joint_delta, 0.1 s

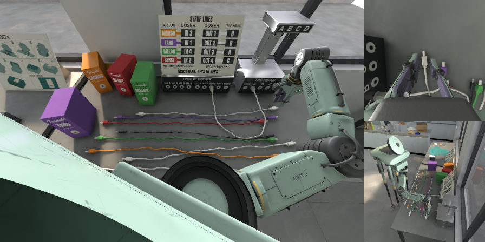R joints 56 87 -77 71 70 -98 75, 835 -272 65, 10 -19 -98, -89 -45 -1, 25. Torso joints 614. Base. Head 24 57. Camera 220 29 550, 50 22 -84, 41 -91 0

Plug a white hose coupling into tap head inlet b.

R509491498526497501502500 B500500500 E501499
